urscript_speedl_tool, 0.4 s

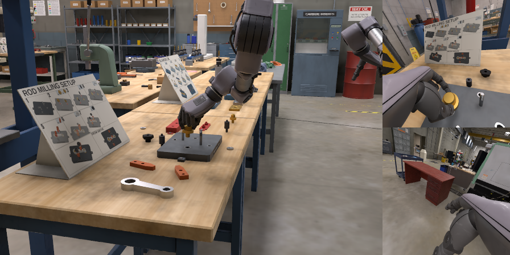R 748 200 1623, 6 94 34, 100 -6 0, 96, tips 15 -12 123, 26 105 124, 5 106 125, -16 106 122, -40 102 103. L -8 339 1323, -17 93 33, 91 2 41, 12, tips 14 -29 124, 22 -67 126, 5 -45 64, -12 -43 57, -28 -40 51. Base. Camera 440, 0 25 97, 100 0 0

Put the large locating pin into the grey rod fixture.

speedl(in_tool([0.000, 0.000, 0.000, 0.00, 0.00, 0.00]), a=5) # right
rq_move(0) # right
set_thumb([0.000, 0.000, 0.000]) # right
set_index([0.000, 0.000, 0.000]) # right
set_middle([0.000, 0.000, 0.000]) # right
set_ring([0.000, 0.000, 0.000]) # right
set_little([0.000, 0.000, 0.000]) # right
speedl(in_tool([-0.040, -0.014, 0.043, -0.13, 0.17, -0.08]), a=5) # left
rq_move(255) # left
set_thumb([0.000, 0.000, 0.000]) # left
set_index([0.000, 0.000, 0.000]) # left
set_middle([0.000, 0.000, 0.000]) # left
set_ring([0.000, 0.000, 0.000]) # left
set_little([0.000, 0.000, 0.000]) # left
set_base([0.000, 0.000, 0.000])
